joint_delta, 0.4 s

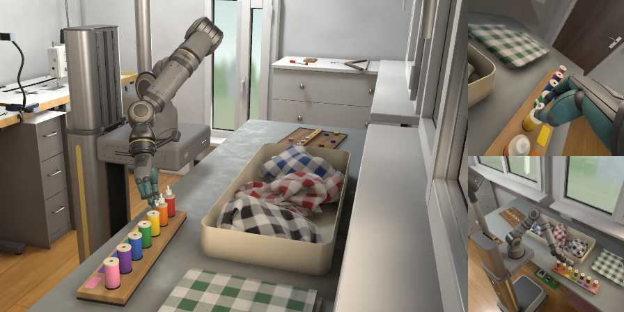R joints 13 47 -65 121 112 37 -65, 254 -422 108, 28 3 -96, 12 -99 0, 3, tips 13 28 104, 13 51 105, 6 37 53. Torso joints 553. Base. Camera 733 -1362 580, -27 91 -32, 95 30 2

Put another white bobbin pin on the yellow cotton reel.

R652511578516636711419497t501513496i502487495m500500500 B500500500
